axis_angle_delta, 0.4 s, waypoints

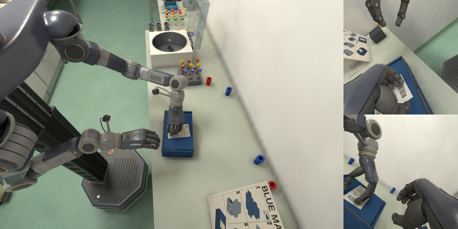R 398 -54 199, 57 12 -81, 80 16 58, 29, tips 15 25 125, 21 69 125, 4 69 125, -13 69 121, -27 71 110. L 463 85 95, -12 6 -99, -4 100 6, 43, tips 15 -19 124, 21 -75 125, 4 -78 127, -12 -76 122, -27 -78 109. Base. Camera 499 -353 838, -3 57 -82, 100 5 0

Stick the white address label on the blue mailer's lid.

right position: 0.0 0.0 0.1; rotation: 0.72 -0.67 0.17 0.1; gripper: 3.0; thumb: 0.0 0.0 0.0; index: 0.0 -0.1 0.0; middle: 0.0 0.0 0.0; little: -0.1 0.0 0.0
left position: 0.1 -2.1 -1.3; rotation: -0.96 -0.03 -0.27 3.2; gripper: 4.2; thumb: 0.0 0.0 0.0; index: 0.0 0.0 0.0; middle: 0.0 0.2 -0.2; ring: 0.0 -0.1 0.0
base: 0.0 0.0 0.0
